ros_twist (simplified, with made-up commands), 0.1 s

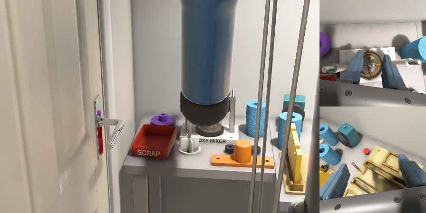R 581 -234 196, 60 49 -63, 63 -78 -1, 94. L 626 230 106, 55 -13 -82, -23 -97 0, 37. Base. Camera -775 181 666, 91 13 -38, 13 -99 -1

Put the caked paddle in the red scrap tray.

right_twist: {linear: {x: 0.000, y: 0.000, z: 0.000}, angular: {x: 0.00, y: 0.00, z: 0.00}}
right_gripper: {position: 0.094}
left_twist: {linear: {x: 0.000, y: 0.000, z: 0.000}, angular: {x: 0.00, y: 0.00, z: 0.00}}
left_gripper: {position: 0.000}
cmd_vel: {linear: {x: 0.000, y: 0.000}, angular: {z: 0.00}}
